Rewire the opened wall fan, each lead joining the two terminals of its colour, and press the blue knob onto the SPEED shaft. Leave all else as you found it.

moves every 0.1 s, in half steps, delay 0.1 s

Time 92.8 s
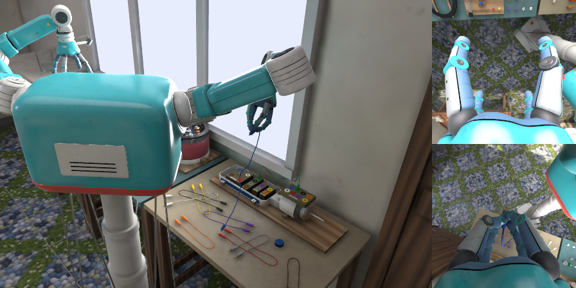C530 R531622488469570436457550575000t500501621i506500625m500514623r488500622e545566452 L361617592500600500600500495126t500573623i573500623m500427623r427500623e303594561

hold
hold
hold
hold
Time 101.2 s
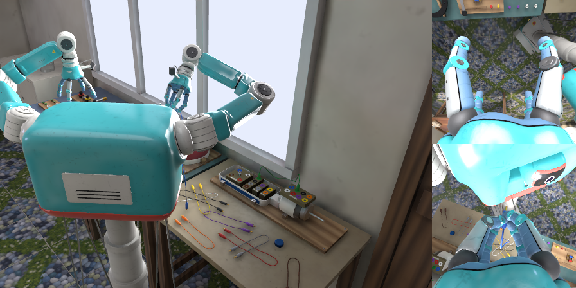C530 R464632540469571436458550576000t500501621i506500625m500514623r488500622e541625552 L361641592501600500600499495126t500573623i573500623m500427623r427500623e304620561

hold
hold
L500498500
hold
hold
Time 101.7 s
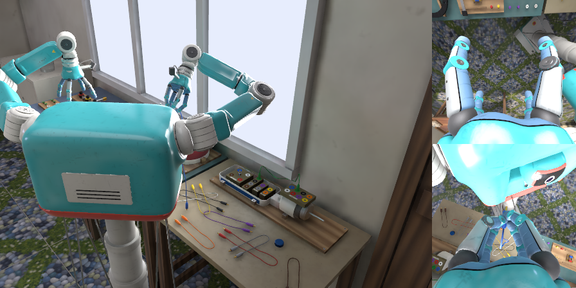C530 R464632540469571436458550576000t500501621i506500625m500514623r488500622e541625552 L361641592500600500600500495126t500573623i573500623m500427623r427500623e304620561

hold
R505506504
R512518513
R528540529502502494500
R539560544506502487500
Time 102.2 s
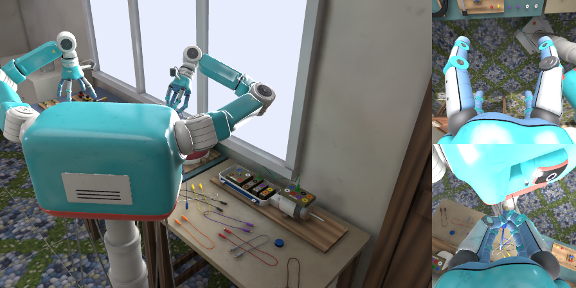C530 R466635542470571436458550576000t500501621i506500625m500514623r488500622e543628551 L361641592500600500600500495126t500573623i573500623m500427623r427500623e304620562

R546572553511502478500
R551578557515504471500t500521483i463500465m500466473r531500475e513498488
R552580559520506467500t500523479i460500459m500463468r534500470e517470483
R551580557522508466500t500526475i458500452m500460462r537500464e512456486
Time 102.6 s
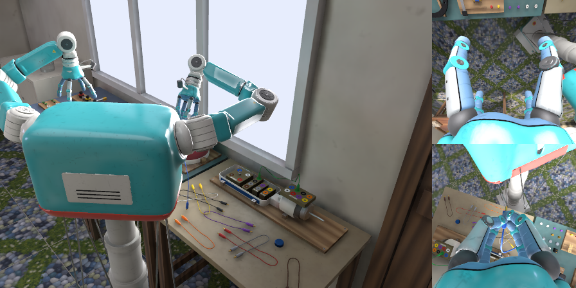C530 R476652554481580443469550581000t500501621i506500624m500514623r488500622e546627548 L361641592500600500600500495126t500573623i573500623m500427623r427500623e304620561

R551578557524508466500t500527473i457500449m500459459r538500461e507470492
R550580559527510463500e497476500
R550580559530510462500e495484503
R551580557530512462500
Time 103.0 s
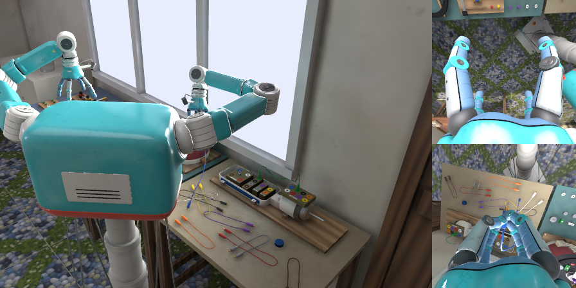C530 R488670567501591459487541590000t500501621i506500624m500514623r488500622e546622547 L361641592500600500600500495126t500573623i573500623m500427623r427500623e304620561

R551578557533512465500
R551582557536512465500
R551582557537512466500
R551580557537512469500
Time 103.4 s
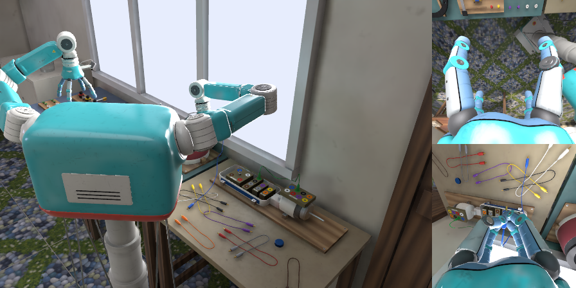C530 R499687580524595480503519598000t500501621i506500624m500514623r488500622e545627549 L361641592500600500600500495126t500573623i573500623m500427623r427500623e304620562

R551580557538510472500 L500498497
R551582557538510472500
R551582557538510475500
R551582557538508477500
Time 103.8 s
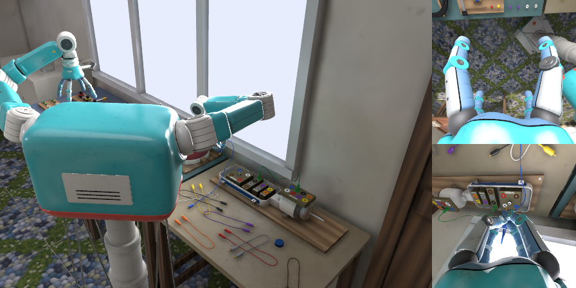C530 R511705593543590503512491599000t500501621i506500624m500514623r488500622e543636551 L361641592500600500600500495126t500573623i573500623m500427623r427500623e304620562

R551584554535508480500
R552586553533506483500
R550582546527504487500
R549578535520504489500
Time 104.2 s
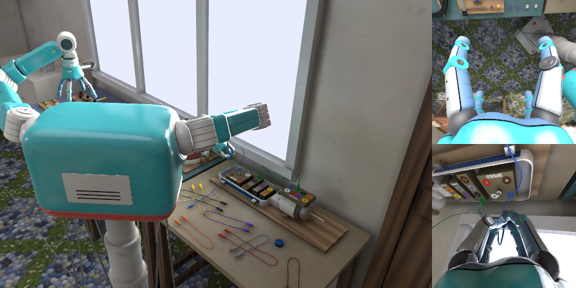C530 R523724605556580521514466593000t500501621i506500624m500514623r488500622e539648551 L361641592500600500600500495126t500573623i573500623m500427623r427500623e304620561

R541558523512502495500
R532534512
R519514506503500500500i457500450m500459460r538500462
Rt500522480i461500461m500464469r533500471
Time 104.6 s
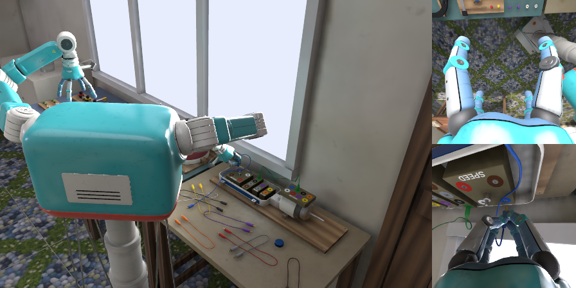C530 R531735610559576526514458590000t500501621i506500624m500514623r488500622e538653550 L361641592500600500600500495126t500573623i573500623m500427623r427500623e304620561

Rt500520483i464500466m500467474r530500476
hold
hold
hold
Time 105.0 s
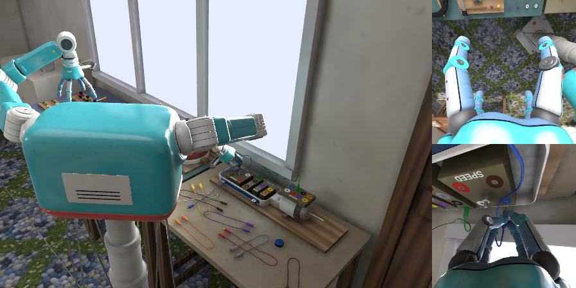C530 R531735610559576527514458590000t500501621i506500624m500514623r488500622e538654550 L361641592500600500600500495126t500573623i573500623m500427623r427500623e304620561

hold
hold
hold
hold
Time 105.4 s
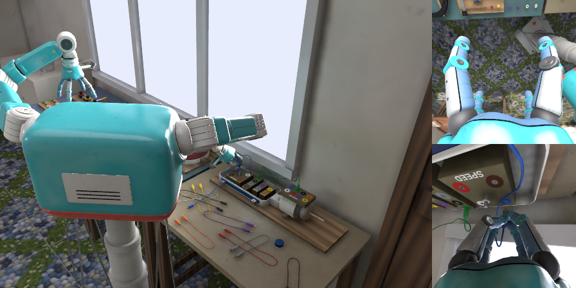C530 R531735610559576527514458590000t500501621i506500624m500514623r488500622e538654550 L361641592500600500600500495126t500573623i573500623m500427623r427500623e304620562

hold
hold
hold
hold
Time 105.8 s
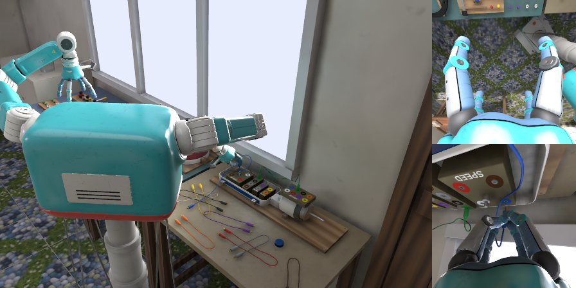C530 R531735610559576527514458590000t500501621i506500624m500514623r488500622e538654550 L361641592500600500600500495126t500573623i573500623m500427623r427500623e304620562

hold
hold
hold
hold
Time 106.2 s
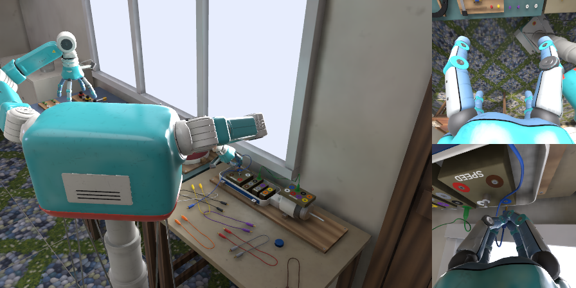C530 R531735610559576526514458590000t500501621i506500624m500514623r488500622e538654550 L361641592500600500600500495126t500573623i573500623m500427623r427500623e304620562

hold
hold
hold
R503504500491488498500
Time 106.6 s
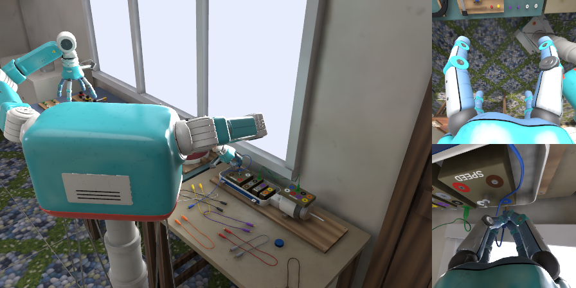C530 R531735610559576526514458590000t500501621i506500624m500514623r488500622e538654550 L361641592500600500600500495126t500573623i573500623m500427623r427500623e304620562

R504508498484480494500
R504510498488484495500
R501508498
R500508497
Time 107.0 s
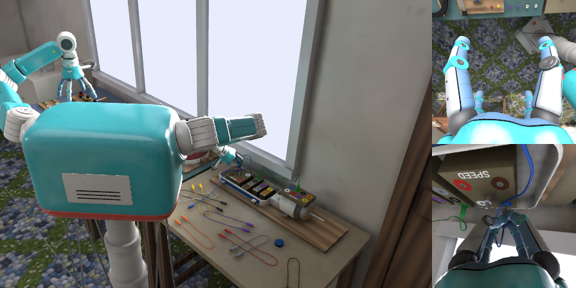C530 R532737610559577526504465594000t500501621i506500624m500514623r488500622e537654550 L361641592500600500600500495126t500573623i573500623m500427623r427500623e304620562

R498506499500500500500
R498508499
R500508497t500521482i462500464m500465472r531500474
R500508497t500524479i460500458m500462467r534500469
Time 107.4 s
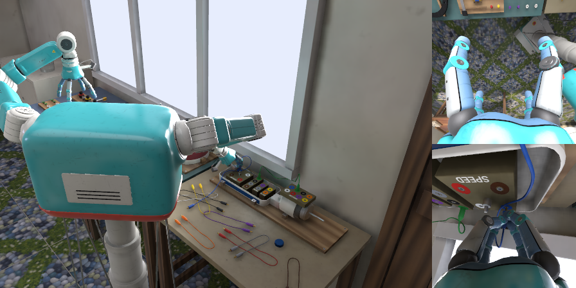C530 R532739611559576527504465593000t500501621i506500624m500514623r488500622e537655551 L361641592500600500600500495126t500573623i573500623m500427623r427500623e304620562

Rt500526475i458500452m500460462r537500464
Rt500527473i457500449m500459459r538500461
hold
hold
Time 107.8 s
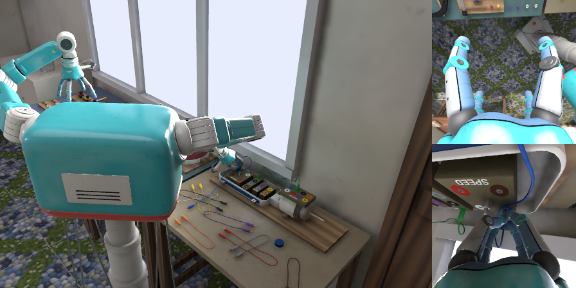C530 R532739610559576527504465593000t500501621i506500624m500514623r488500622e536655551 L361641592500600500600500495126t500573623i573500623m500427623r427500623e304620561

R500502497503504503500
R500502497506508505500
R501506498505508504500
R500512497
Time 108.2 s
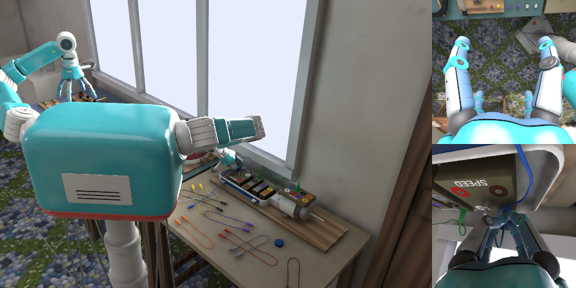C530 R532739610559576527507462592000t500501621i506500624m500514623r488500622e537656550 L361641592500600500600500495126t500573623i573500623m500427623r427500623e304620562

R500518497
R500522497
R500524497e490508502
R500522497
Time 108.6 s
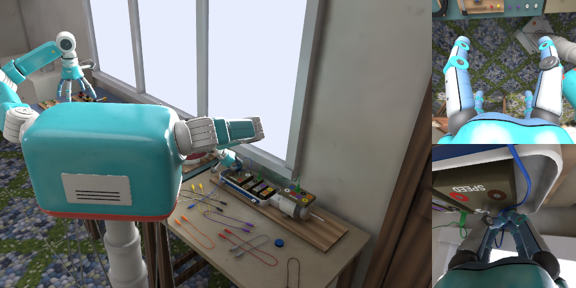C530 R532741610559576527508461592000t500501620i506500624m500514623r489500622e536657551 L361641592500600500600500495126t500573623i573500623m500427623r427500623e304620561

R501526498
R503528497
hold
hold
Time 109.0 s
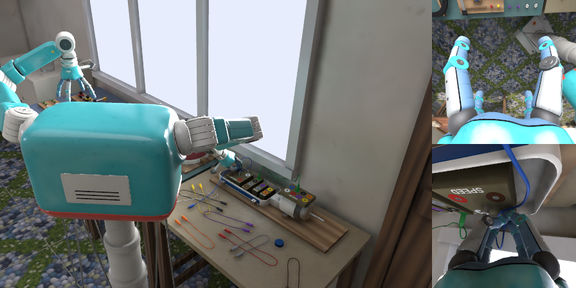C530 R532741610560575527508460592000t500501620i506500624m500514623r489500622e535657551 L361641591501600501600499495126t500573623i573500623m500427623r427500623e304620561

hold
R503514497
R503504497
R503498497
R503496497
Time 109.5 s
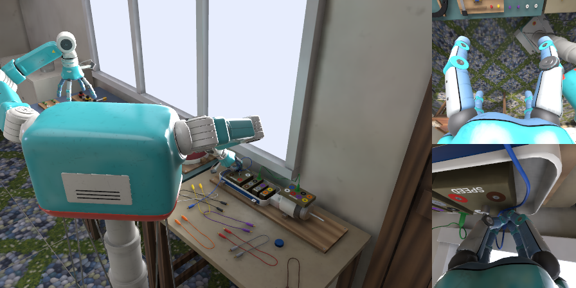C530 R532741610559576526508462592000t500501620i506500624m500514623r489500622e536656551 L361641592500600500600500495126t500573623i573500623m500427623r427500623e304620561

R503494497
Rt500524477i459500454m500460463r536500465
R503496497t500515486i467500469m500467475r528500477
R501498498500500500500t500496498i490500490m500486492r510500493
Rt500482503i510500499m500502500r495500501
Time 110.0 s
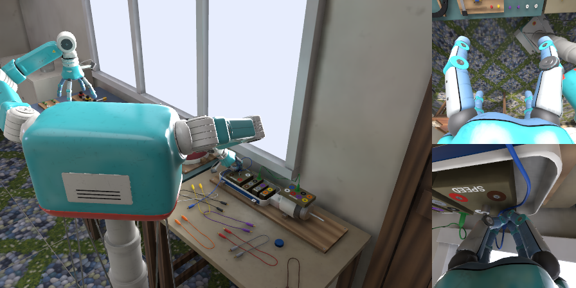C530 R532741610558577526508462592000t500501620i507500624m500514623r489500622e536656551 L361641592500600500600500495126t500573623i573500623m500427623r427500623e304620561

Rt500481503i512500499m500505500r492500501
Rm500505501r492500502
R503498497r492500502
Rt500497501r497500501
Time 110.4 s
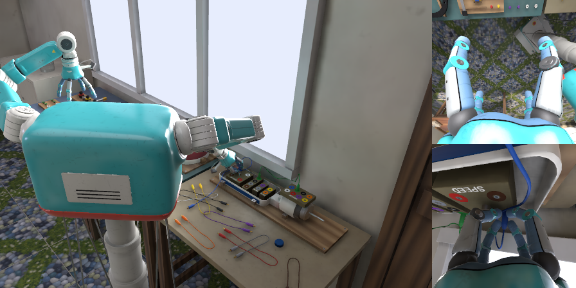C530 R532741610559577526508462592022t500483622i516500622m500519623r482500623e536656550 L361641592500600500600500495126t500573623i573500623m500427623r427500623e304620561

R498496496i503500501m500501500r499500500
R490486494r501500500
R476474488499500502500i503500502
R455462469496500510500i501500501m500499500r501500500
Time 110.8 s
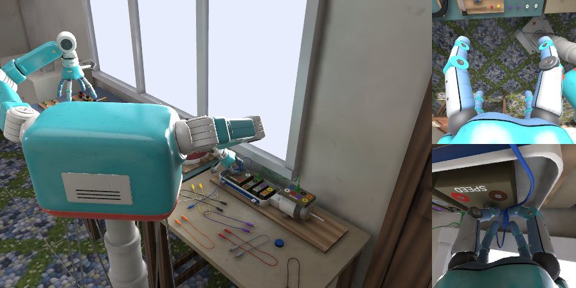C530 R531739610558577526508462592026t500481623i519500623m500520623r480500623e537655551 L361641592500600500600500495126t500573623i573500623m500427623r427500623e304620561

R437456451493502523500m500499500
R426466436487506539500e534470482
R424482429483508554500t500497500i502500500m500502500r498500500
R428494427479508561500
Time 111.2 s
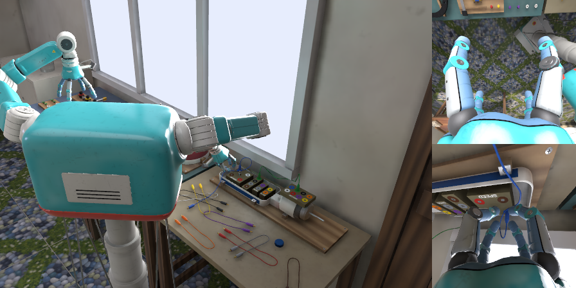C530 R516733599541589519518472594025t500481623i519500624m500520623r481500623e544649546 L361641592500600500600500495126t500573623i573500623m500427623r427500623e304620561

R432502428475508563500t500498500
R437506432475508563500
R439508434475508563500
R440510435473508561500
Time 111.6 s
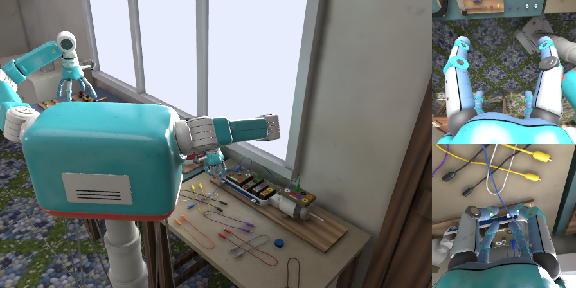C530 R501734583497600501530500595030t500478623i521500624m500522624r479500623e552651537 L361641592500600500600500495126t500573623i573500623m500427623r427500623e304620561

R439510434472508560500
R435516431472508560500
R434524430470508559500
R442542436474506552500
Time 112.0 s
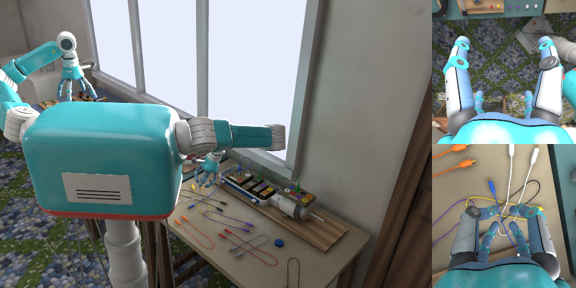C530 R486737569454587483529533590030t500478623i521500624m500522624r479500623e554660529 L361641592500600500600500495126t500573623i573500623m500427623r427500623e304620561

R452554448479504540500
R471550469488502524500
R489536488
R500518497e492508503
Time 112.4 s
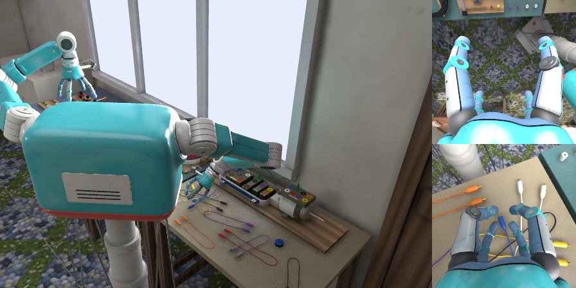C530 R478747560434571474521550584030t500478623i521500624m500522624r479500623e549672525 L361641592500600500600500495126t500573623i573500623m500427623r427500623e304620561

hold
hold
hold
hold
R500504500500486500500
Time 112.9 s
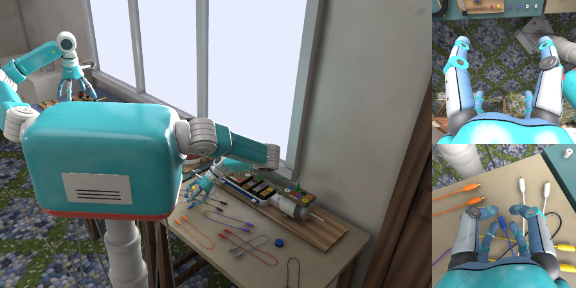C530 R478749560434571474521550584030t500478623i521500624m500522624r479500623e549671525 L361641592500600500600500495126t500573623i573500623m500427623r427500623e304620561

R501514498501468498500
R500526500500452500500
R502530501500448500500
R500524500500464500500
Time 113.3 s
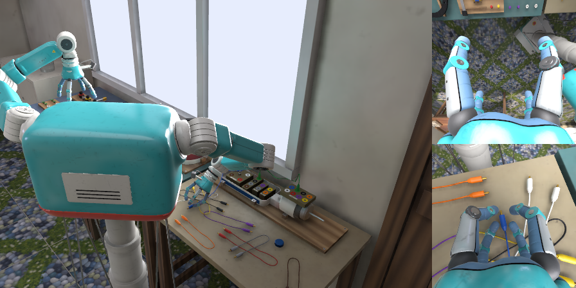C530 R478753559443571458499550586030t500478623i521500624m500522624r479500623e540675533 L361641592500600500600500495126t500573623i573500623m500427623r427500623e304620561

R501518498t500505500i495500500m500495500r505500500
Rt500506500i494500500m500496501
Ri494500499m500497501r503500501
Rt500506500i493500499m500504501r496500501
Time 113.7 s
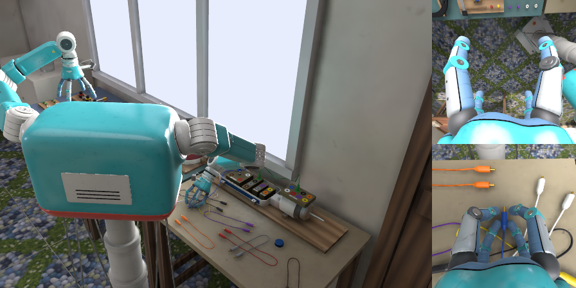C530 R479755560448571452489550586019t500483623i518500624m500515622r485500622e538676535 L361641592500600500600500495126t500573623i573500623m500427623r427500623e304620561

Rt500506500i494500500
R500508494t500506500i495500500
Rt500506500i495500500
Rt500506500i494500500
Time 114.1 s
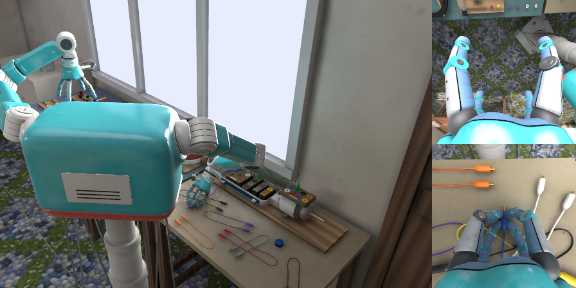C530 R478756560448571452489550586012t500489624i512500624m500515621r485500621e538676535 L361641592500600500600500495126t500573623i573500623m500427623r427500623e304620561

Rt500506500i494500500
Rt500506500i494500500
Ri492500501
Rt500501499i491500500
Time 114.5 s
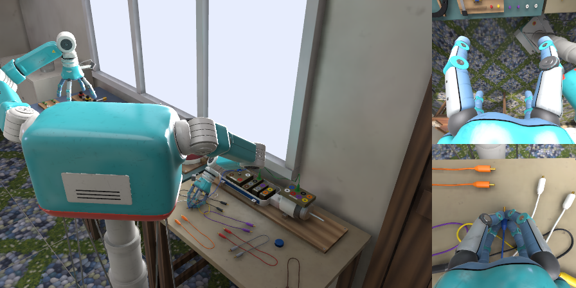C530 R478756560448571452489550586008t500494625i508500625m500515621r485500621e538676535 L361641592500600500600500495126t500573623i573500623m500427623r427500623e304620561

Rt500511493i484500491m500493497r507500497
Rt500511494i487500490m500494498r506500498
Ri487500490
hold
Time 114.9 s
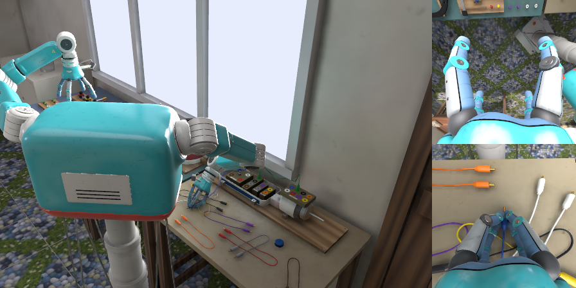C530 R478756560448571452489550586006t500495624i507500626m500515621r486500621e538676535 L361641592500600500600500495126t500573623i573500623m500427623r427500623e304620561

Rt500510495m500493498r506500498
Rt500511494i484500491m500492497r508500497
Rt500512493i483500490m500491496r509500496
Rt500513493i482500489m500490495r510500495
Rt500514492i480500487m500488494r511500494
Ri479500487m500487494r512500494
Rt500515491i478500486m500486493r513500493
Rt500516490i477500484m500485492r514500492
